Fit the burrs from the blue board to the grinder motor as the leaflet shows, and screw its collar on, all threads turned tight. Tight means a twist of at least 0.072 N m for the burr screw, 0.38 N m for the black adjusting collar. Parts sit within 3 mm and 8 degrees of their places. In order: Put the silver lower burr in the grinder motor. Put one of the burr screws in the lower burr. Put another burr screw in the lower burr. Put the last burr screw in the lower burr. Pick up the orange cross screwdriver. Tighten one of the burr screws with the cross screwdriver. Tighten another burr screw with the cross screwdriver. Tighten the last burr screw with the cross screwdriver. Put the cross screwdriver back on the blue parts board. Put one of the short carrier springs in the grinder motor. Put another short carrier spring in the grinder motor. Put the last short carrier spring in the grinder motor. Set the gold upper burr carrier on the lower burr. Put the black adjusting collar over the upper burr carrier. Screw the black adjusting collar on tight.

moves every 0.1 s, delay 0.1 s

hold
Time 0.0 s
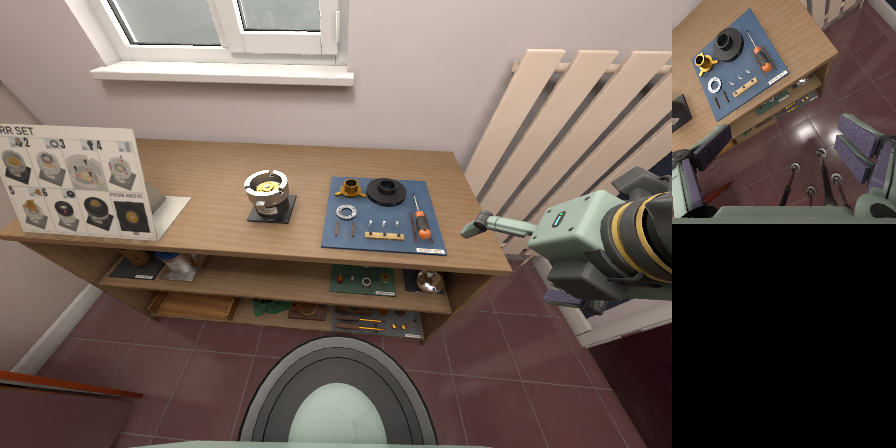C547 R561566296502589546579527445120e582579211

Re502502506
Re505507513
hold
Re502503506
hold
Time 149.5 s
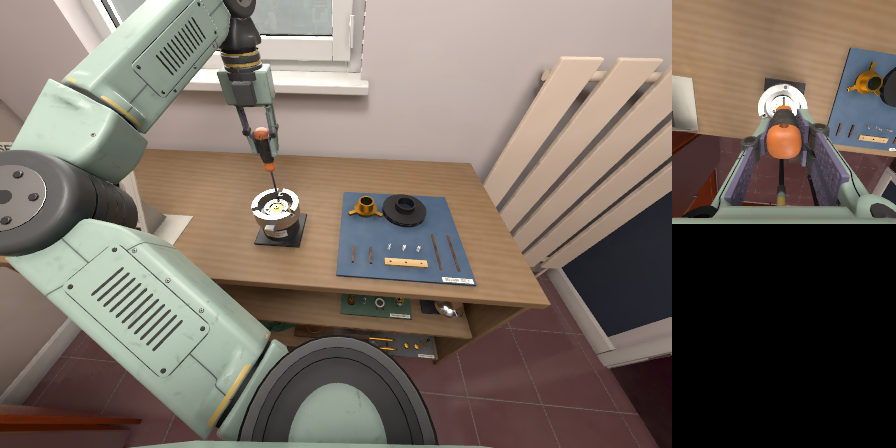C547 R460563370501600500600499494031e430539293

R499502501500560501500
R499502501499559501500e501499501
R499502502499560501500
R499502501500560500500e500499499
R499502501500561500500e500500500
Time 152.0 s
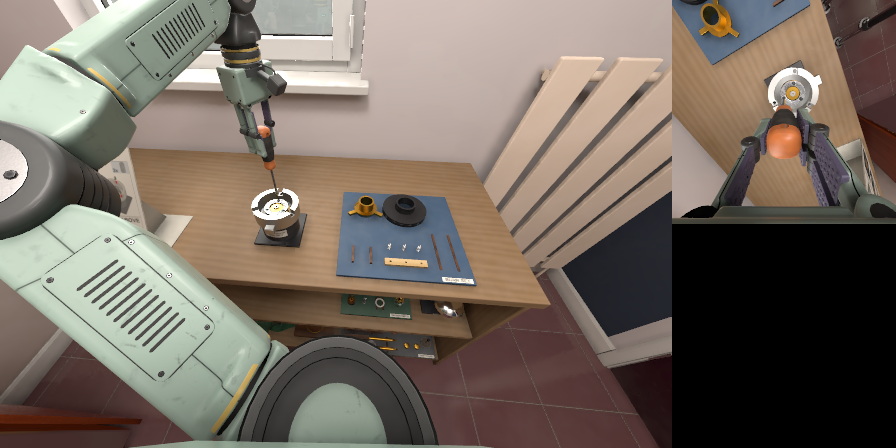C547 R460562371500600500457500410031e433531290

R500500499501441500500e500499498
R500500499500441500500e499501499
R500499499500440500500e499502500
R500500499500441500500e499500499
R501500499500441500500e499502500
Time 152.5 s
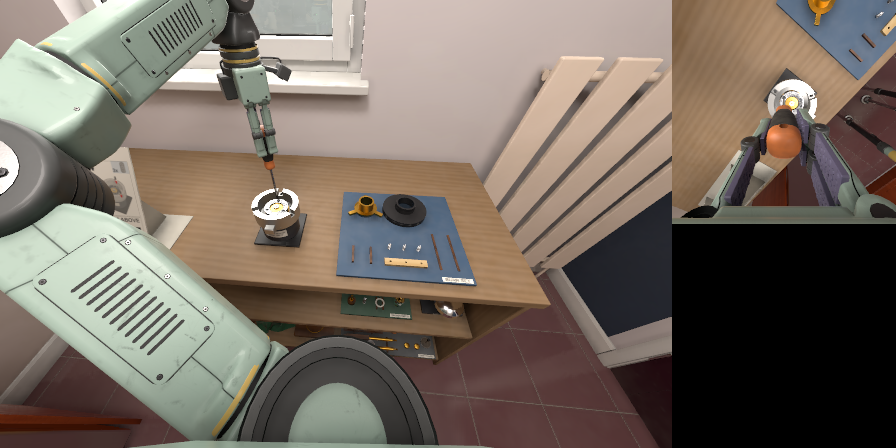C547 R460562370500600500562500421031e433530289

R501499499500440500500
R501500499500441500500e500500499
R501499499500440500500e499500500
R501500500500440500500e498503501
R501500500500440501500e500501501
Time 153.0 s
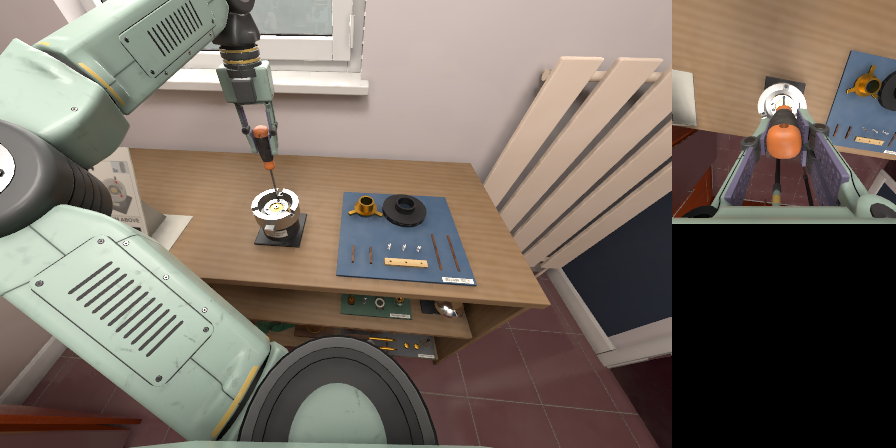C547 R460562369501600500598500521031e433530288

R501500501500440501500e500501500
R501499501501441500500e501499500
R501499501501440500500e501498499
R501500501500439500500e500501501
R501500501500445500500e500500501
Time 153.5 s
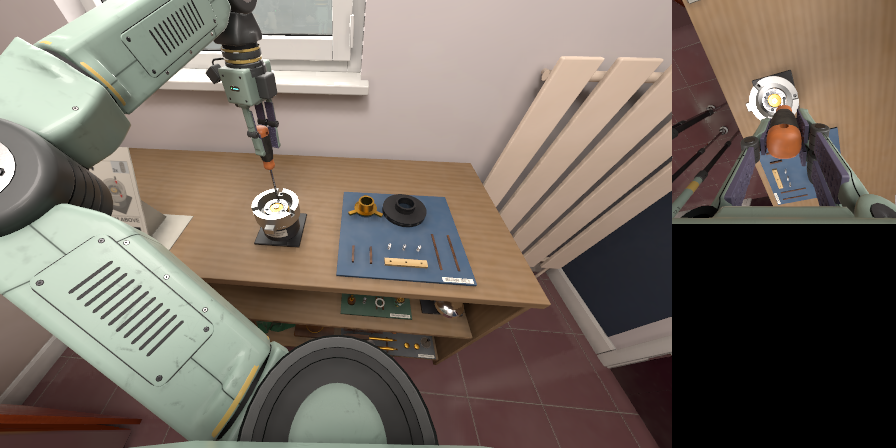C547 R461562370500600500524500597031e433530289

R500504501500465500500
R500505500500491500500
R500504499500523500500
R500502499500547500500
R499502499499558500500
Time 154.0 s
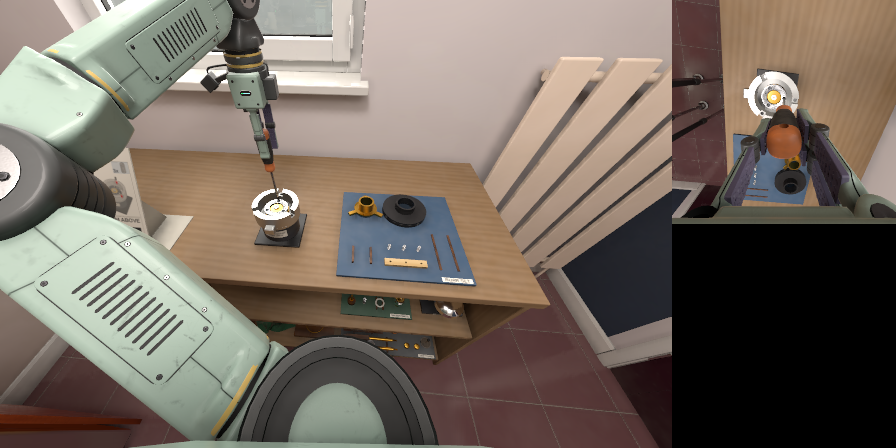C547 R461563370500600501506499600031e432531289

R499502499499561499500e496513506
R498502499499561499500
R499502499499560500500
R499502500499560500500
R498502500499561500500e499504502
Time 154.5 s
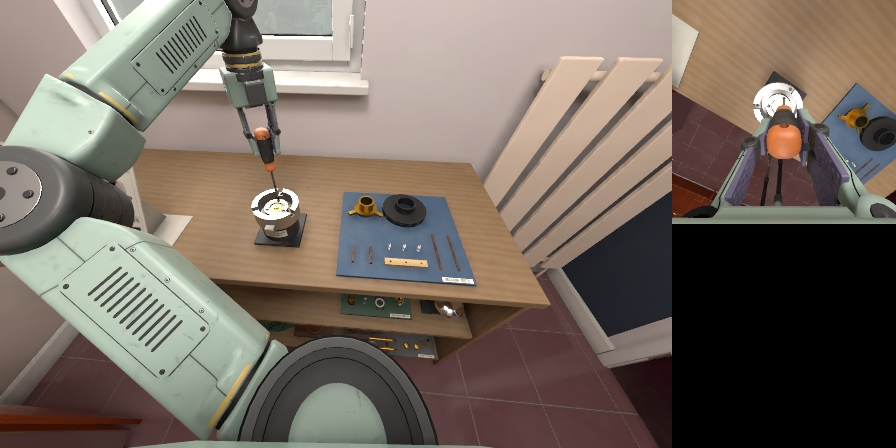C547 R460563370500600500592500539031e430538292

R498502500499561500500
R498502500500561500500e500499499
R499502501499560500500
R499502501500561501500e501497499
R499502501500561501500e500499500
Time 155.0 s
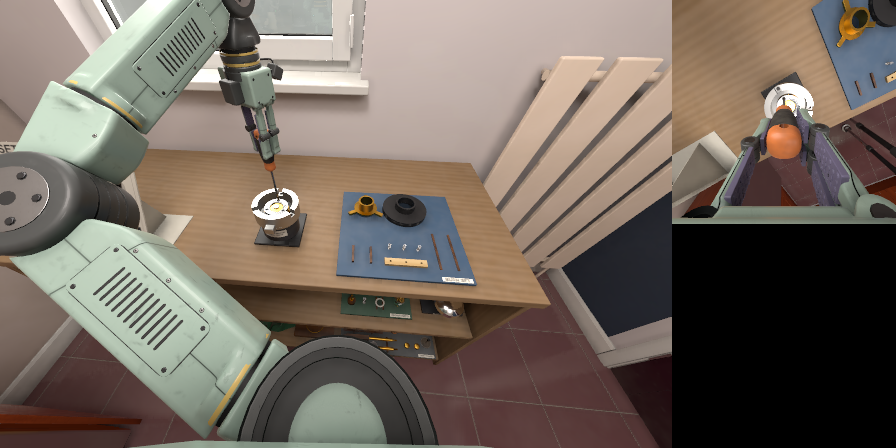C547 R460563370501600500575500434031e430540294

R499502501500561500500e500498499
R499502502500560501500e501498501
R500502502500559501500
R500502502500560501500e501500501
R500502501500559500500
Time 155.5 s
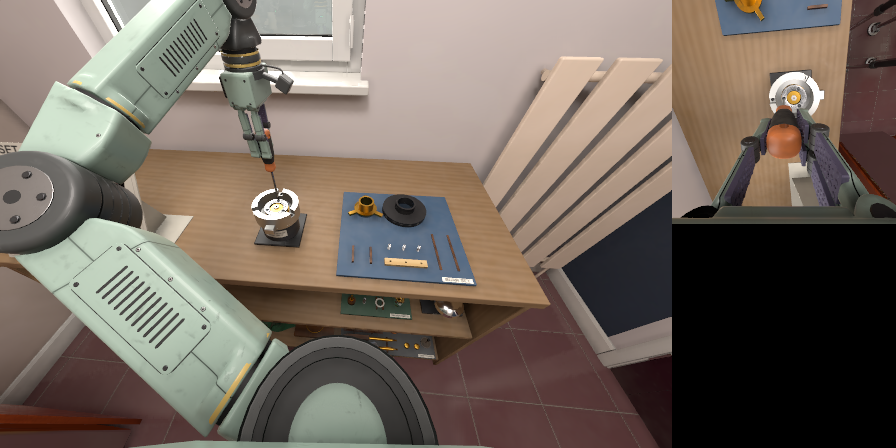C547 R460563370500600500473500404031e430540294

R500502501500560500500e500499499
R501502501500560500500e500498499
R501502501500559500500
R501502500500556500500
R500502500500536500500
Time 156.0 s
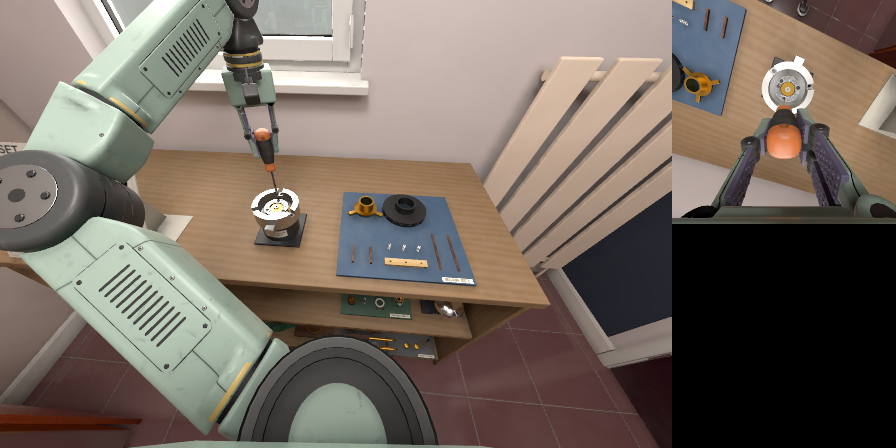C547 R460563371500600500402500482031e430540295

hold
R500502500500502500500
hold
R500501501
R500498501
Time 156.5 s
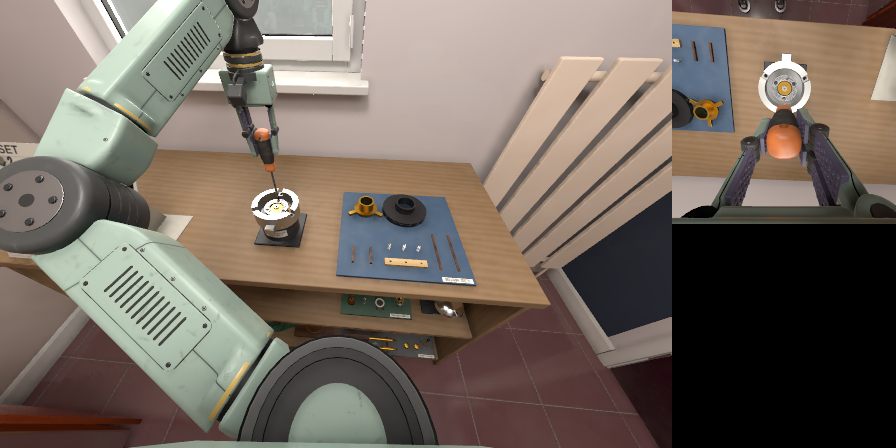C547 R460563371500600500400500503031e430542296

R500495500500496500500
R500495500501475500500
R499498500501453500500
R499500500500443500500
R499500500500441500500
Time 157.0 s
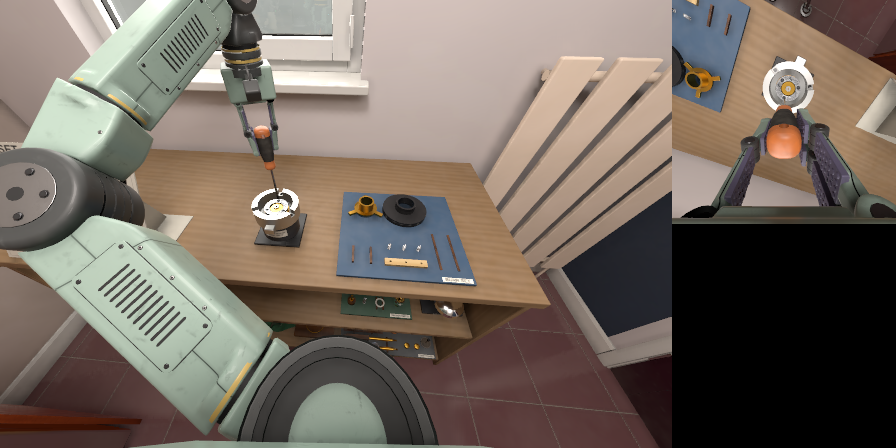C547 R460562371500600500410500457031e431540295

R499499499500439500500e504483489
R499499499501441500500
R499499499501440500500
R499500498500440500500
R499500498500440500500e501494496
